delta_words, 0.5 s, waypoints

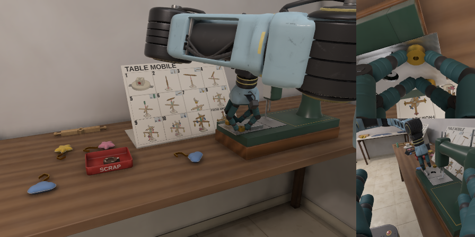R 631 105 782, -99 7 -14, -14 9 99, 112, tips 19 -66 131, 19 66 131, -19 66 131, -19 -66 131. L 190 276 771, -2 97 25, -100 0 -8, 17, tips 19 17 130, 19 -17 131, -19 -6 126, -19 6 126. Camera 370, -1 31 95, 100 2 0

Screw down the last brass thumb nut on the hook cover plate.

R right 0 tipaway 0 L right 16 up 1 near 10 cw 74 close 15t500487495i500521491m500507497r500493497
